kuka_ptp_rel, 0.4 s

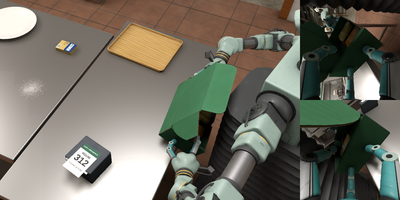R joints 37 42 -55 122 -88 55 -96, 333 13 952, -17 94 -29, 52 -17 -84, 76, tips 0 -45 147, 42 26 147, -36 25 146. L joints 35 102 -97 132 16 41 34, 247 272 941, 46 -84 -27, -56 -4 -83, 75, tips 0 44 146, 39 -23 146, -42 -22 147. Torso joints 369. Base. Camera -50 920 2019, 38 -52 -77, -79 -62 3

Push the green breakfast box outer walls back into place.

R: PTP_REL {A1 4.21, A2 -2.86, A3 0.33, A4 -6.35, A5 3.56, A6 4.23, A7 4.96}
R: GRIP(73.7)
R: SET_index({index_x -2.9, index_y -2.1, index_z -0.1})
R: SET_middle({middle_x -2.2, middle_y -1.4, middle_z 0.8})
L: PTP_REL {A1 -5.02, A2 -0.77, A3 15.62, A4 -3.42, A5 -11.18, A6 0.60, A7 27.71}
L: GRIP(74.9)
L: SET_thumb({thumb_x 0.0, thumb_y 0.9, thumb_z 0.8})
L: SET_middle({middle_x 1.4, middle_y -0.5, middle_z -0.9})
